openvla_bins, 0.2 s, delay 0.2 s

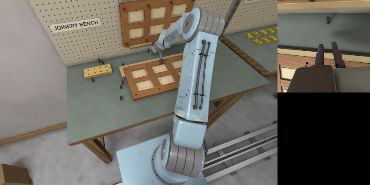R 94 -274 917, -30 10 95, 85 -42 32, 20. Base. Camera 634, 0 -59 -80

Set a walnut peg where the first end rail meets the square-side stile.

126 122 133 131 126 129 69 128 128 128
